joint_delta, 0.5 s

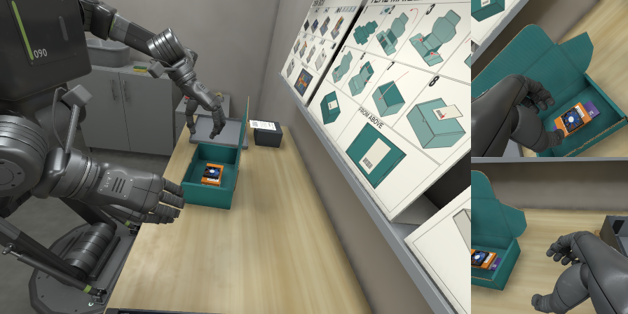R joints 1 64 -5 121 68 -49 49, 420 -262 991, 7 61 -79, 99 -10 0, 65, tips 15 7 124, 21 87 125, 4 87 125, -13 87 122, -27 89 109. L joints 68 16 -72 107 35 -98 73, 459 -20 1011, 0 0 -100, -100 8 0, 40, tips 16 -19 125, 21 -74 126, 4 -74 126, -13 -75 121, -27 -77 109. Torso joints 360. Base. Camera 553 -571 1303, 1 84 -55, 99 7 13

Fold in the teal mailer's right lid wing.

R795336318275478412404501t500500500m500500500r500500500l500500500 L626462513401601485493483t500485498i500510499m500506499r500505500l500505500 B500500500
